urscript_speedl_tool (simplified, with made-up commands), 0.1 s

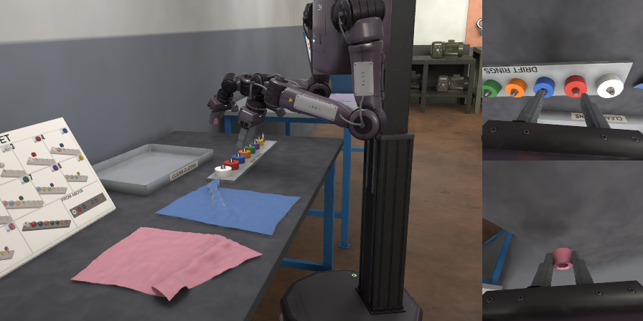R -128 400 2045, -37 82 44, -76 0 -65, 29. L 0 379 1537, -30 94 15, -45 0 -89, 58. Base. Camera 1280, -1 28 96, 100 3 0

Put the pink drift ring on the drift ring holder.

right: speedl(in_tool([0.183, -0.054, -0.135, 0.10, 0.00, 0.14]), a=5)
right: rq_move(254)
left: speedl(in_tool([0.000, 0.000, 0.000, 0.00, 0.00, 0.00]), a=5)
left: rq_move(122)
set_base([0.000, 0.000, 0.00])
